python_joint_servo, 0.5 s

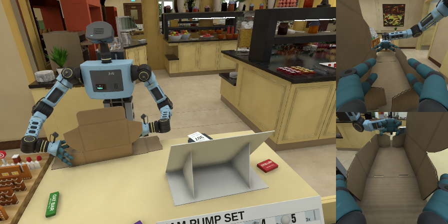R joints 35 39 -41 72 119 -84 -4, 463 -128 843, -21 90 -38, 98 22 0, 112, tips 19 -94 113, 19 95 112, -19 95 113, -19 -94 113. L joints -9 27 4 107 112 -79 8, 390 134 903, 12 -99 -8, -99 -12 -1, 65, tips 19 41 131, 19 -41 131, -19 -41 131, -19 41 131. Torso joints 662. Base. Camera 1369 352 1491, -90 2 -44, 4 100 -3
right.servo_j([0.608, 0.679, -0.719, 1.255, 2.071, -1.460, -0.076])
right.gripper.move(0.112)
right.move_thumb(0.019, -0.094, 0.113)
right.move_index(0.019, 0.095, 0.112)
right.move_middle(-0.019, 0.095, 0.113)
right.move_ring(-0.019, -0.094, 0.113)
left.servo_j([-0.160, 0.478, 0.062, 1.859, 1.953, -1.384, 0.134])
left.gripper.move(0.065)
left.move_thumb(0.019, 0.041, 0.131)
left.move_index(0.019, -0.041, 0.131)
left.move_middle(-0.019, -0.041, 0.131)
left.move_ring(-0.019, 0.041, 0.131)
torso.move(0.662)
base.move(0.000, 0.000, 0.000)

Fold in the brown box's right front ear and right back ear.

right.servo_j([0.602, 0.671, -0.722, 1.269, 2.064, -1.444, -0.065])
right.move_index(0.019, 0.094, 0.113)
right.move_middle(-0.019, 0.094, 0.113)
right.move_ring(-0.019, -0.093, 0.113)
left.servo_j([-0.158, 0.468, 0.059, 1.836, 1.956, -1.389, 0.116])
left.move_middle(-0.019, -0.044, 0.132)
left.move_ring(-0.019, 0.043, 0.132)
torso.move(0.661)
base.move(0.000, 0.000, 0.001)
